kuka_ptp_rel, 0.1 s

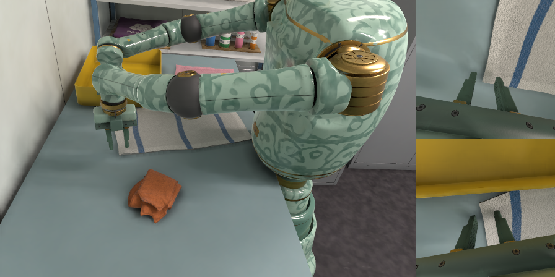R joints 75 22 -76 58 -140 101 81, 594 -197 828, -3 1 -100, -98 -20 3, 31. L joints 87 -2 -102 50 -116 89 -52, 558 2 834, -3 0 -100, -98 -21 3, 33. Torso joints 313. Base. Camera 413 751 1431, -13 -79 -60, -99 8 11

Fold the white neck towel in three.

R: PTP_REL {A1 -0.69, A2 -0.02, A3 0.16, A4 -1.13, A5 0.16, A6 -1.11, A7 -0.56}
L: PTP_REL {A1 -0.98, A2 -0.60, A3 -0.19, A4 -1.21, A5 -0.04, A6 -0.83, A7 -0.59}
